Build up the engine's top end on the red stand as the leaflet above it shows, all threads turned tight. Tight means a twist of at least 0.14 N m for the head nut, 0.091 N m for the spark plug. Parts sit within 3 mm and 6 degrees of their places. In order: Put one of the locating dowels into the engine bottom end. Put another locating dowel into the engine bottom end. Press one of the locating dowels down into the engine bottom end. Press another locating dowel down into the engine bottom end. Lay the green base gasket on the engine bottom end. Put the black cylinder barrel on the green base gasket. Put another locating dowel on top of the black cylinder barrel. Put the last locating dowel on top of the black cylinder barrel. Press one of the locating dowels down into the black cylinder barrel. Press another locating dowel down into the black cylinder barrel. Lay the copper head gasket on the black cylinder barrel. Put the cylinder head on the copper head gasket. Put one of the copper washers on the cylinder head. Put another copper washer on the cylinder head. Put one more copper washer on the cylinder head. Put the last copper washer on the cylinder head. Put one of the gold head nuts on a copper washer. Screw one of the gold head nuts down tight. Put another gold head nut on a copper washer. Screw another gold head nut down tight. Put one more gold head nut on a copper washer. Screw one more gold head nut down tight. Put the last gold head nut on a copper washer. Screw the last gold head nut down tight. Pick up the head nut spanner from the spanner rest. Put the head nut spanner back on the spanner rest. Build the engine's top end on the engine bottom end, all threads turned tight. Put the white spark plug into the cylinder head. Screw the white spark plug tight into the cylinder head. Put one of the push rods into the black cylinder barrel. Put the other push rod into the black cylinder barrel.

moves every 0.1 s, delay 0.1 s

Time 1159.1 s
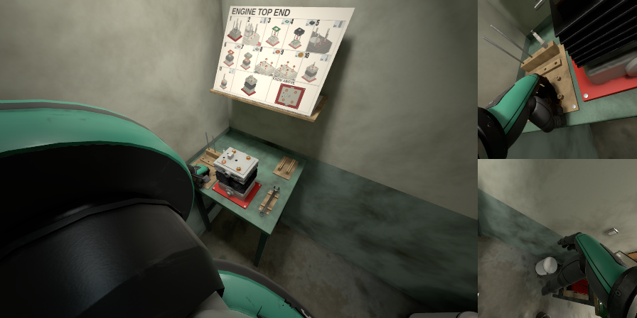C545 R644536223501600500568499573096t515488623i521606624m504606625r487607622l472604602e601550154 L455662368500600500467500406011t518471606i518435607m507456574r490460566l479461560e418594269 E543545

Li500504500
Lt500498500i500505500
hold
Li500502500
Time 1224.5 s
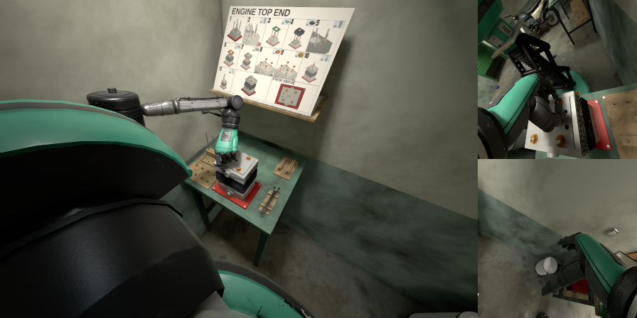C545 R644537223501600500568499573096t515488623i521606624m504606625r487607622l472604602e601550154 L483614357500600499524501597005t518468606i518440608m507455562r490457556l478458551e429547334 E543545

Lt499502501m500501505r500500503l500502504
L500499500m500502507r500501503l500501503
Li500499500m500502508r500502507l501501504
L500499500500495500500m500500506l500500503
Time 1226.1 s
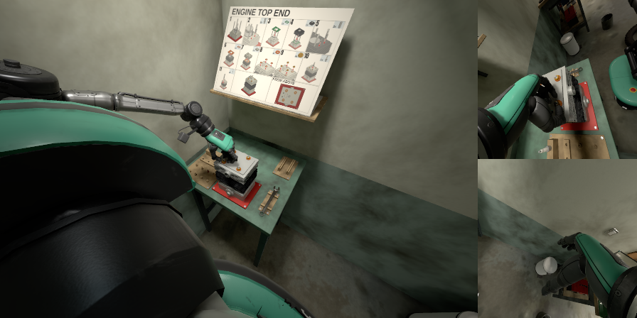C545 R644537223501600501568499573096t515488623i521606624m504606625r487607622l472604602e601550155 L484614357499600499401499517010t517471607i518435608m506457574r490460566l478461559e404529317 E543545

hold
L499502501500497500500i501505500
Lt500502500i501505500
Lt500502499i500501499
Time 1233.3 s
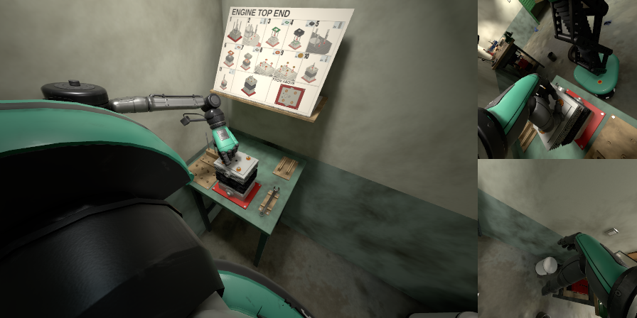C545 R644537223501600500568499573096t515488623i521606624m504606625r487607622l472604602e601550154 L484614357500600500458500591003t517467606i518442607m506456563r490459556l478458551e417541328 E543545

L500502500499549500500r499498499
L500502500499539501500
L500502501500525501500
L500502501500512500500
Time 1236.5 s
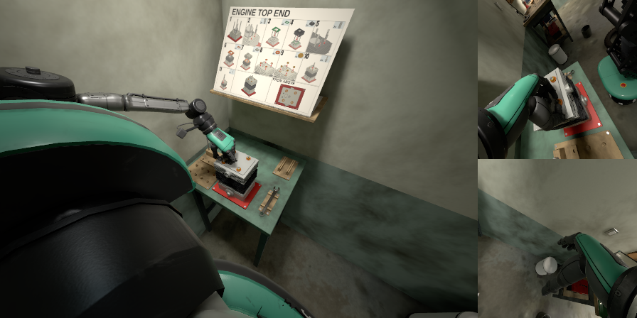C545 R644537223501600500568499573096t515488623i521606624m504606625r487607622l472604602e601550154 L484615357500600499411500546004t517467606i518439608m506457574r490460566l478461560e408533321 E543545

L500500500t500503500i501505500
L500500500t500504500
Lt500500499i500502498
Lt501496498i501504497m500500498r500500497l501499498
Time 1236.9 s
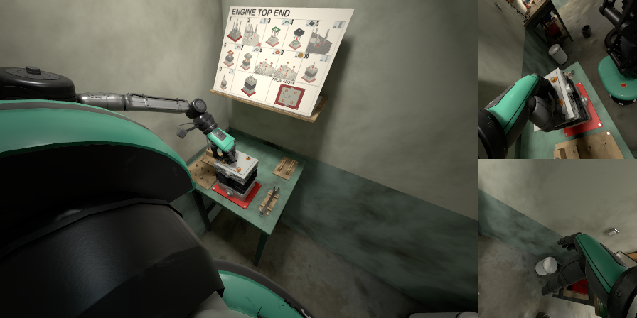C545 R644537223501600500568499573096t515488623i521606624m504606625r487607622l472604602e601550154 L484615357500600499411500546004t517469606i519443609m506457574r490460566l478461560e408533321 E543545

Lt501495498m500500497l501500497
Lt501495498i501506497m500500497r500500497l501500497
Lt500495498m500500497r500500497l500500497
Lt500495498i501507496m500500497r500500497
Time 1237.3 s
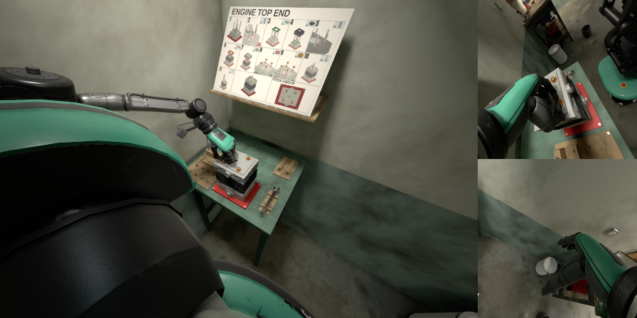C545 R644537223501600500568499573096t515488623i521606624m504606625r487607622l472604602e601550154 L484615357500600499411500546001t518466606i519442608m506457571r490460563l479461557e408533321 E543545

L499500500500505500500m500500497r500500497l501499498
L500500500500514500500m500500497r500500497l501499498
L500501500500526500500
L500501500500537500500m500500497r500499498l500500498
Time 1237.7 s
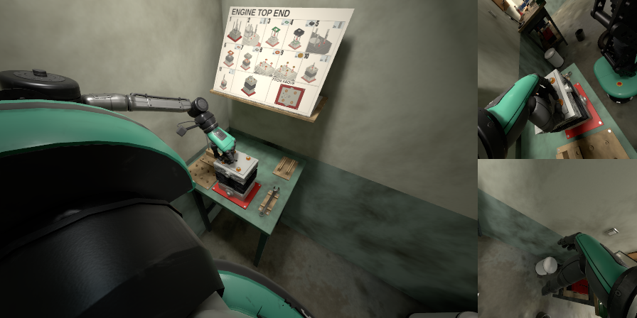C545 R644537223501600500568499573096t515488623i521606624m504606625r487607622l472604602e601550154 L484615357500600499418500557001t518466606i519442608m506457567r490460559l479460554e409534322 E543545

L500501500500544500500
L500501500500547500500e528519519
L500500500500547500500m500499498r499499499l500499499
L499500500500548500500
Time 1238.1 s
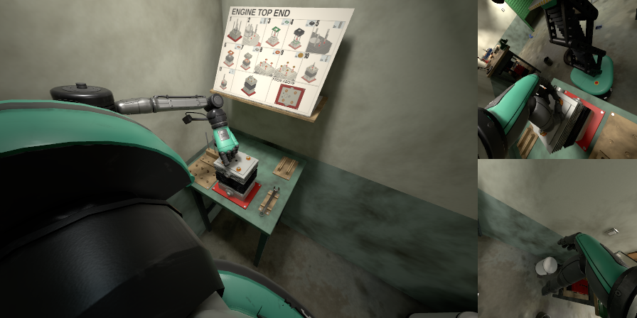C545 R644537223501600500568499573096t515488623i521606624m504606625r487607622l472604602e601550154 L484614357500600499466501594001t518466606i519442608m506457564r490459557l479460552e418543329 E543545

L499500500500542500500
L500500500500533501500m500499500r500499499l500499499
L500500500500521501500
L500500501500510500500
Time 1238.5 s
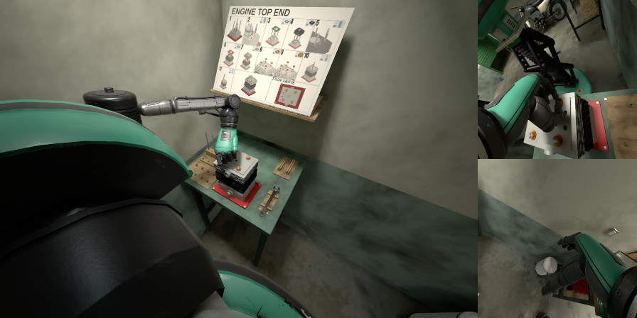C545 R644537223501600500568499573096t515488623i521606624m504606625r487607622l472604602e601550154 L483614357500600499519501598002t518466606i519442608m506455563r490458556l478458551e428547334 E543545

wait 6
Lt500498499i500504498
Lt500499500i500501500
Lt500501500i500499500
Lt500502500i500498500
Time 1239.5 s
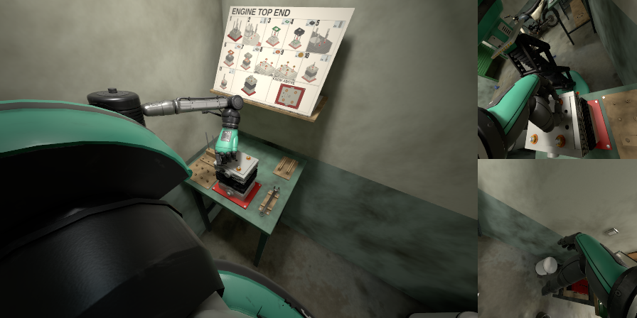C545 R644536223501600500568499573096t515488623i521606624m504606625r487607622l472604602e601550154 L484614357500600499524501597002t518466606i518442608m506455563r490458556l478458551e429547334 E543545

L500501500500500500500t500503500i500497500
Lt500504500i500497500
Li499495499m500501504r500500503l500501503
Lm500500506r500501504
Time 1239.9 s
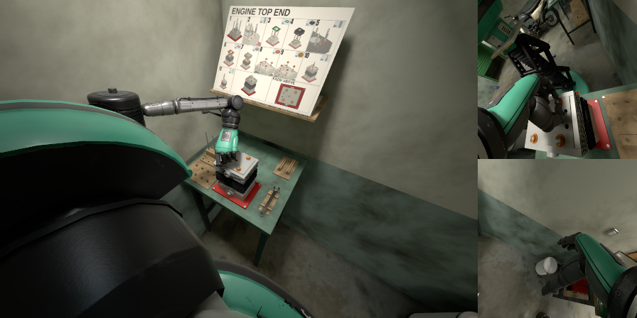C545 R644537223501600500568499573096t515488623i521606624m504606625r487607622l472604602e601550154 L483614357500600499524501597008t518469606i518438608m506455563r490458556l478458551e429547334 E543545

Li499498500m500500506r500503505l501502506
Lm500500506r500501505l500501503
L500499500500494500500m500501505r500500504l500500503
L500499500500484500500t500500501r500499503l500500502
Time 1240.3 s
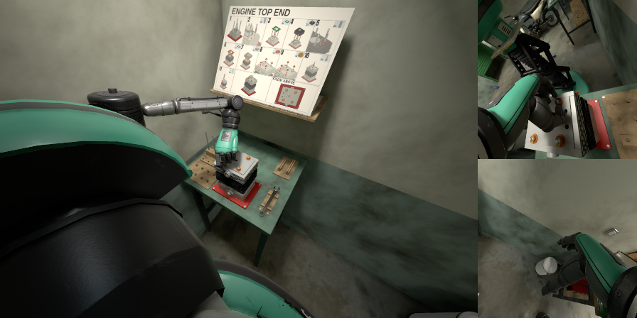C545 R644537223501600500568499573096t515488623i521606624m504606625r487607622l472604602e601550154 L484614357500600499524501597010t518470606i517435608m506456571r490460563l478460556e429547334 E543545

L500500500500471500500r500500502
L500500501500459500500m500500501r500500502
L499500501500451500500l501500501
L499499501500447499500
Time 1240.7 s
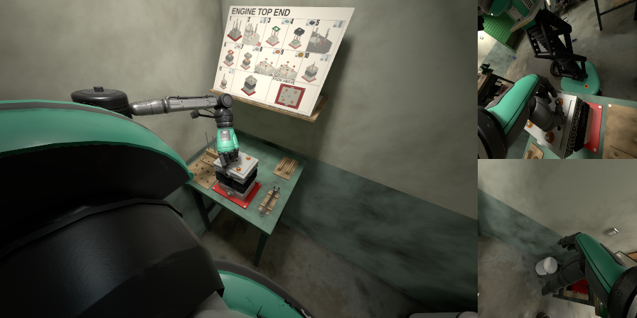C545 R644537223501600500568499573096t515488623i521606624m504606625r487607622l472604602e601550154 L484614357499600499479501598010t518470607i517435608m506456574r490460565l478460558e424546332 E543545

L500499500500447499500
L500499500500447499500l500501501
L499499500500447500500
L499499501500447500500
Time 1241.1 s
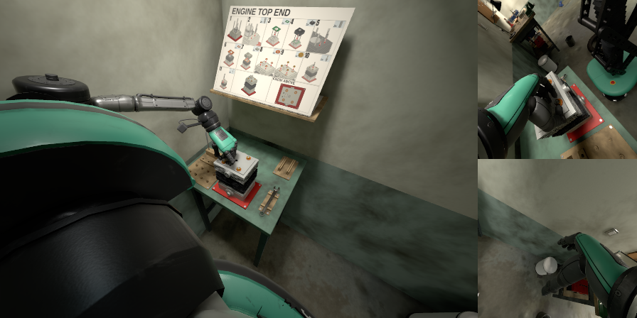C545 R644536223501600500568499573096t515488623i521606624m504606625r487607622l472604602e601550154 L484615357499600499418500557010t518470607i517435608m506456574r490460566l479461559e412537324 E543545

L500499500501453499500e479477476
L499500502501462499500
L499502504500475499500t500495500i501505500
L500503502
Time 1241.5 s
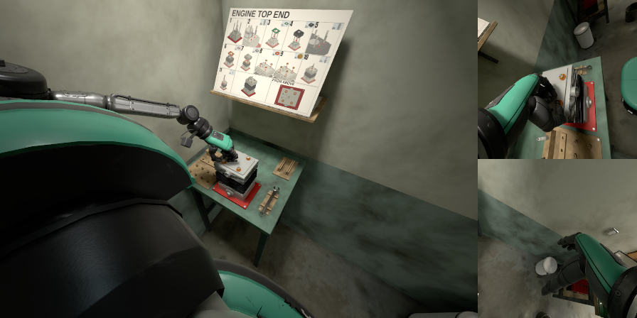C545 R644537223501600501568499573096t515488623i521606624m504606625r487607622l472604602e601551155 L484615358500600500400500500009t518470607i517435608m506456574r490460566l479461560e403528315 E543545

L500502501500497500500i501506500
Lt500503500i501506500
Lt500503499i501506499
Li500506499
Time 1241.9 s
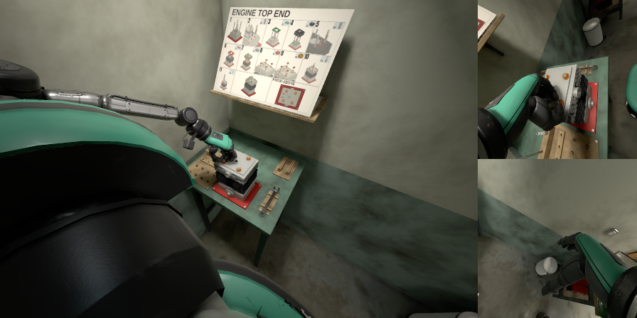C545 R644537223501600500568499573096t515488623i521606624m504606625r487607622l472604602e601551154 L484614358500600500400500494004t518468607i519443609m506456574r490460566l479461560e402526313 E543545

Lt500499499i500502499
Lt500495498i500503497m500500498r500500498l500500498
Lt500493497i501505496m500500497r500500497l501500497
Lr500500497
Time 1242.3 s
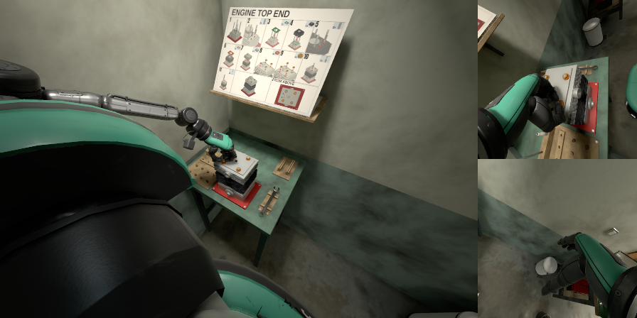C545 R644537223501600500568499573096t515488623i521606624m504606625r487607622l472604602e601551154 L484614358500600500400500494003t518468606i518443608m507456573r490460565l479461558e402526313 E543545

L499502500500506501500m500500497r500500497l501499497
L499502500500515501500t501496498m500500497r500500497
L500503500499528501500m500500497r500500497l500500498
L500503499499540501500m500500497r500500497l500500498
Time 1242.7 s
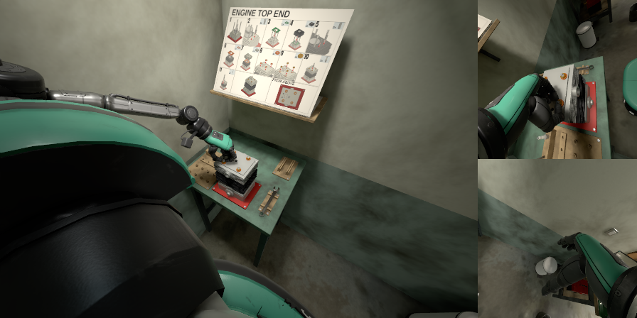C545 R644537223501600500568499573096t515488623i521606624m504606625r487607622l472604602e601551154 L484614358500600500400500507002t517466606i518443608m507456569r490460561l479460555e403527314 E543545

L500502499500547500500
L500502499500550500500m500500497r500499497l500499498
L500502499500551500500
L499502499500551500500m500500497l500499498
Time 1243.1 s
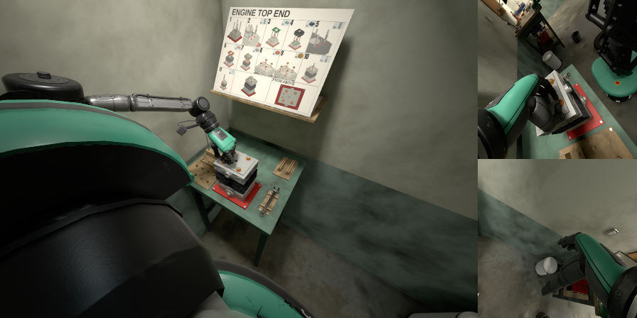C545 R644537223501600500568499573096t515488623i521606624m504606625r487607622l472604602e601551154 L484614357500600500424500565002t518466606i518443608m507456566r490459558l479460553e410535322 E543545

L499502499500551500500m500499498r499499499
L499502500500551501500
L499502500500546501500
L499501500499536500500m500500499r500498499l500499500
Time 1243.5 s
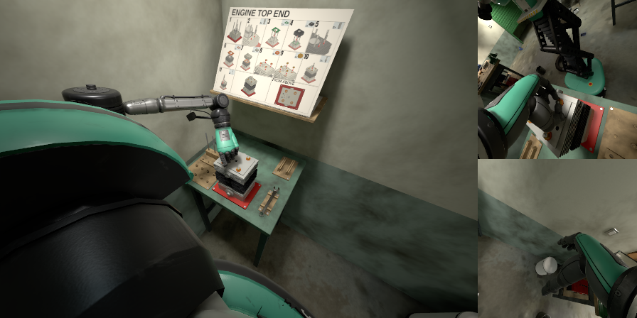C545 R644537223501600500568499573096t515488623i521606624m504606625r487607622l472604602e601551154 L484615357500600500483500599002t518466606i518443608m507455563r490458557l478459551e421544331 E543545

L499501501499524500500
hold
hold
L499501501500502500500
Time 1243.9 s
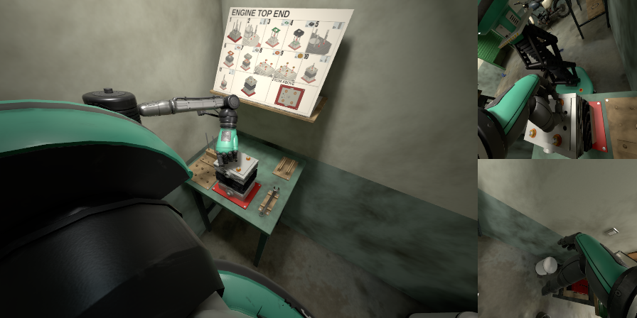C545 R644537223501600500568499573096t515488623i521606624m504606625r487607622l472604602e601551154 L484614357500600499510501599003t519467606i518442608m507455562r490457556l478458551e427547334 E543545

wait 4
Lt500498499i501504499
Lt500499500i500501500
Lt500501500i500499500
Lt500502500i500498500
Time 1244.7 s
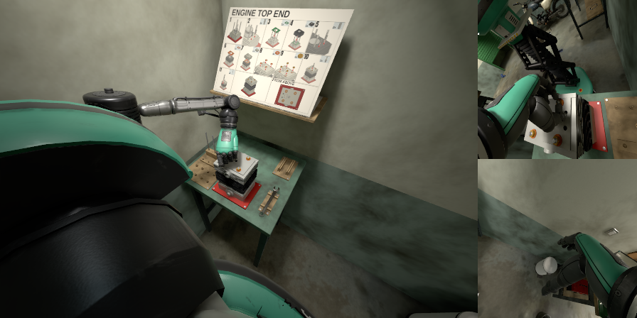C545 R644537223501600500568499573096t515488623i521606624m504606625r487607622l472604602e601551154 L484614357500600499511501599003t519467606i518442608m507455562r490457556l478458551e428547334 E543545

L499501501t500503500i500497500
Lt500504500i499497500
Li499496500
Li499496500m500500501r500501501l500500501
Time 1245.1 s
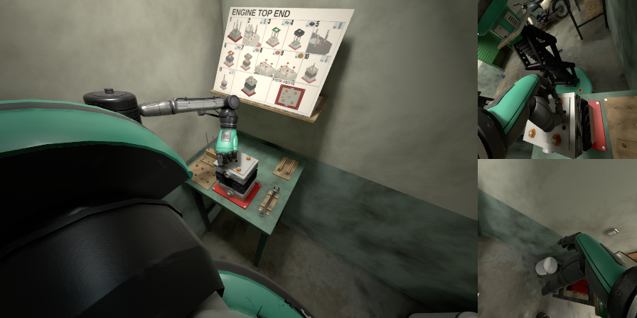C545 R644537223501600500568499573096t515488623i521606624m504606625r487607622l472604602e601551154 L484615357500600499512501599007t519470606i518439608m507455562r490457556l478458551e428547333 E543545

Lm500501506r500502503l501502503
Lt499500500i500499500r500504504l501503504
L500500500500495500500m500500506r500502506l500501504
L501500500500486500500m500500506l500501503
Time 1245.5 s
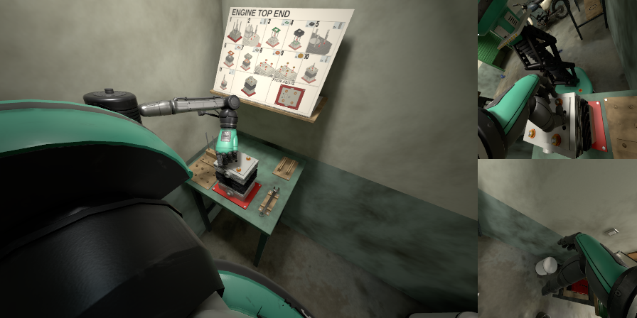C545 R644537223501600500568499573096t515488623i521606624m504606625r487607622l472604602e601551154 L484615357500600499512501599010t518471606i517435608m507456567r490459559l478460554e428547333 E543545

L501500500500474500500
L501500501500463500500m499500503r500500502l501500502
L500500501500456500500r500500502l501500502
L499500501500454500500m500500501r500500502
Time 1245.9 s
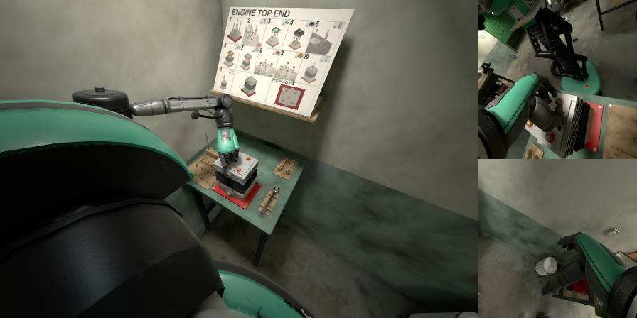C545 R644537223501600500568499573096t515488623i521606624m504606625r487607622l472604602e601551154 L484615357500600499479501598010t518471606i518435608m506456573r490460563l478461557e423545331 E543545

L499500501500454499500r500500502l500500502
L499500501500453499500
L499500501500458499500
L499500501500467500500
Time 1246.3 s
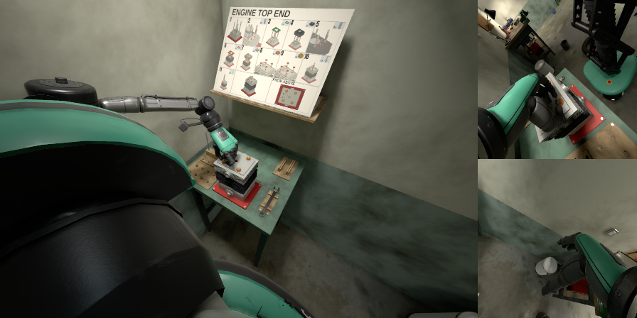C545 R644537223501600500568499573096t515488623i521606624m504606625r487607622l472604602e601551154 L484615358499600499424500565010t518471606i518435608m506456574r490460566l478461560e412537324 E543545

L499499501501478500500t500495500i501506500
Li500506500
hold
Li500506499
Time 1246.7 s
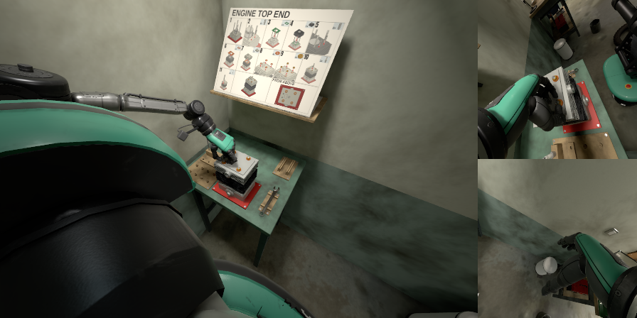C545 R644537223501600501568499573096t515488623i521606624m504606625r487607622l472604602e601551155 L484615358499600500407499536005t518468606i518437609m507457573r490460566l478461560e407532320 E543545

Li501507499
L500502502t500498500
Lt500497500i501507499
Li500507499
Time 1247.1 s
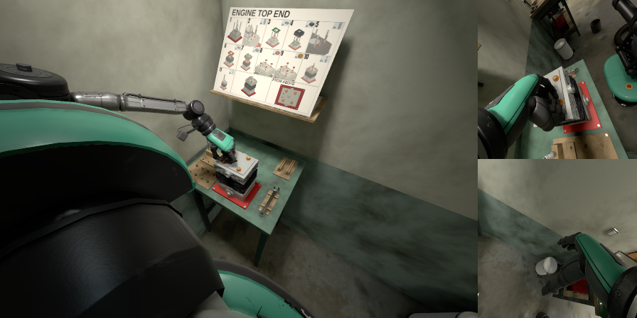C545 R644537223501600500568499573096t515488623i521606624m504606625r487607622l472604602e601551155 L484615358500600500407500536002t518467607i519441609m507457573r490460566l478461560e407531319 E543545

L500502502499500500500t500496499i500507498
hold
Lt500496499
Lt500495499i501507498
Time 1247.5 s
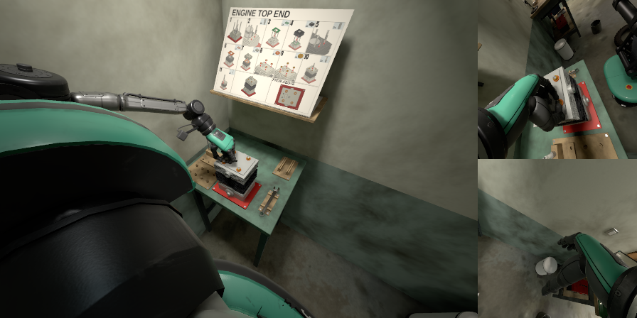C545 R644537223501600500568499573096t515488623i521606624m504606625r487607622l472604602e601551155 L484615358500600499407500536001t518466607i519442610m507457573r490460566l478461560e407531320 E543545

hold
hold
hold
hold
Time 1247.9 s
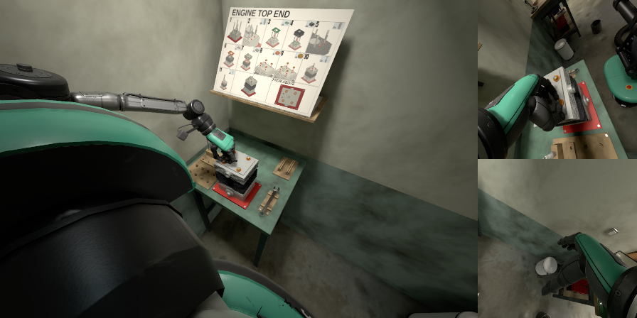C545 R644537223501600500568499573096t515488623i521606624m504606625r487607622l472604602e601551155 L484615358500600499407500536001t518466608i519442610m507457573r490460566l478461560e407531320 E543545

Lt500495496i501508495r500500499
Lt501484490i503517488m500499499r500500497l501500498
Lt503475482i505525480m500500497
Lt504472479i506527477m500500497r500500497l501499497
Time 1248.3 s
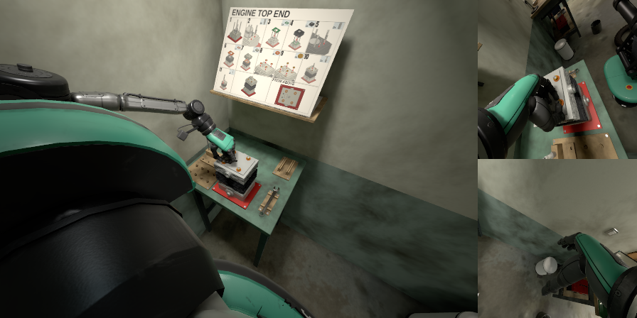C545 R644537223501600500568499573096t515488623i521606624m504606625r487607622l472604602e601551154 L484615358500600499407500536001t518466608i519443610m507457572r490460565l478461559e407532320 E543545

L500503501500504500500m500500497r500500497
L500503501500510500500m499500497r500500497l501499498
L500503501500517500500m499500497r500500497l501499498
L501503500500524500500m500500497r500500497l500499498
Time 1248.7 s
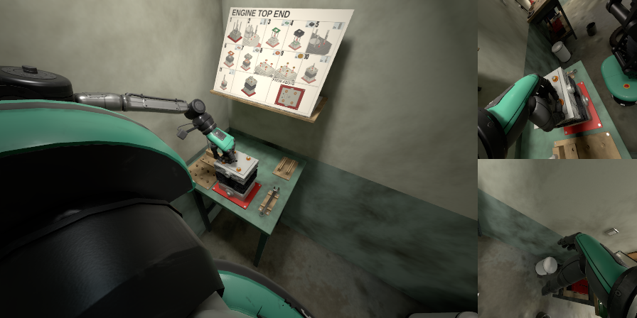C545 R644537223501600500568499573096t515488623i521606624m504606625r487607622l472604602e601551155 L484615358500600500410500544001t519465607i519443610m506456569r490460561l479460556e408532320 E543545

L501503499500527500500m500500497l500500498
L502503499500528500500m500500497r500499497l500499498
L502503498500526501500
L502503498500524500500t502473479m500499498l500499498
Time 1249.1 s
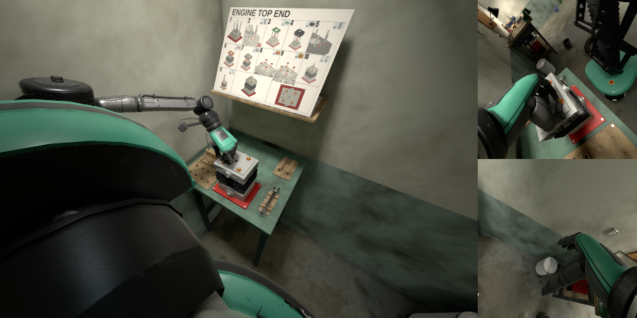C545 R644537223501600500568499573096t515488623i521606624m504606625r487607622l472604602e601551154 L484615358500600499431501572001t519465607i518443610m506456565r490460558l478459553e413538325 E543545

L502503497500522500500m500499498r499499499
L502503497500521500500
L502503497500519500500
L501503496500518500500i507527477r500498499l500500499
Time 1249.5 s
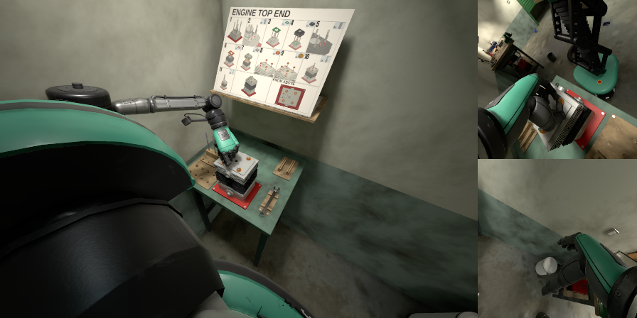C545 R644537223501600500568499573096t515488623i521606624m504606625r487607622l472604602e601551154 L484615357500600500454500589002t521466607i518443610m506455563r490459557l478458552e418542328 E543545

L501503496500516500500
L501503496499515501500
L500503496499514501500
L500503496499513500500e508502505
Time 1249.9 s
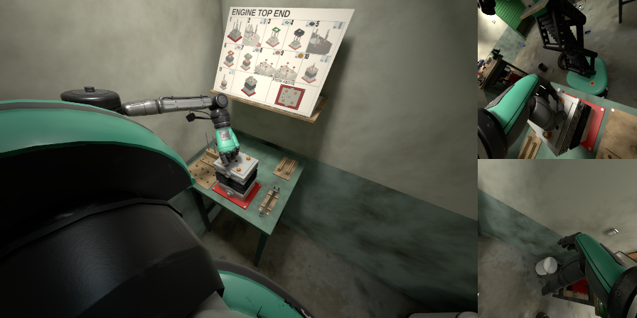C545 R644537223501600500568499573096t515488623i521606624m504606625r487607622l472604602e601551154 L484615357500600500472500596002t523466607i518443610m506455563r490457556l478458551e421545330 E543545

L500503496500512500500
L499503496500511500500
L499503496499511500500
L499503497499510500500
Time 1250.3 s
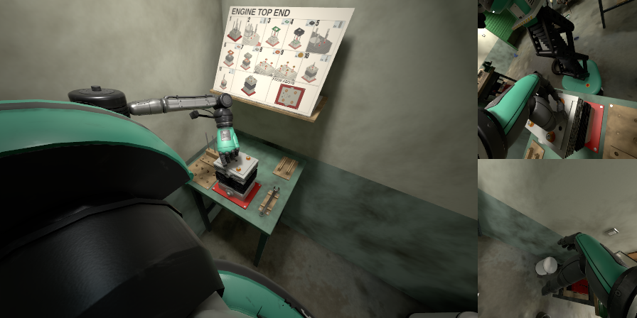C545 R644537223501600500568499573096t515488623i521606624m504606625r487607622l472604602e601550154 L484614357500600500486500599002t523466607i518443610m506455563r490457556l478458551e423545331 E543545

L499503497500509501500t497472478i507527476
L499503496500508501500
L499503497499507500500
hold
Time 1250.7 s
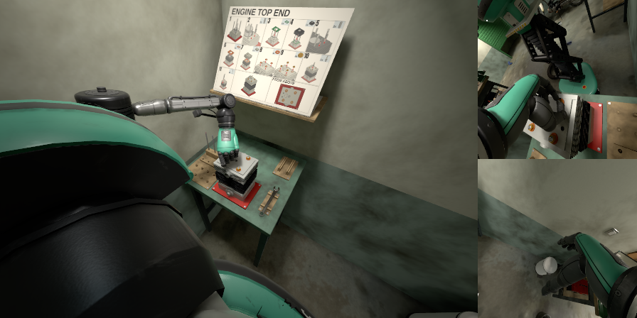C545 R644537223501600500568499573096t515488623i521606624m504606625r487607622l472604602e601550154 L484614357500600500496500600002t523466607i518443609m506455563r490457556l478458551e425546332 E543545

hold
hold
Lt496472479i507528476
hold
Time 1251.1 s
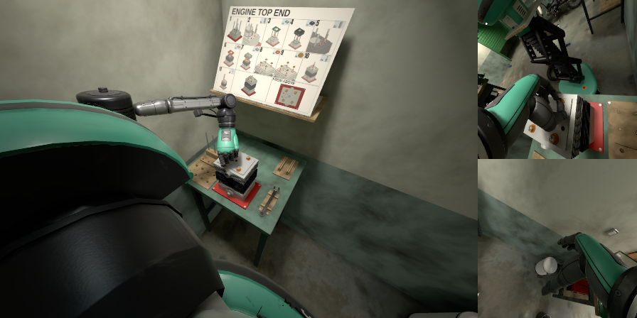C545 R644537223501600500568499573096t515488623i521606624m504606625r487607622l472604602e601550154 L484614357500600499498501600002t523466607i518443610m506455563r490457556l478458551e426546332 E543545

hold
L499503499
L499503501t499478485i505523483
Lt498492496i502509495
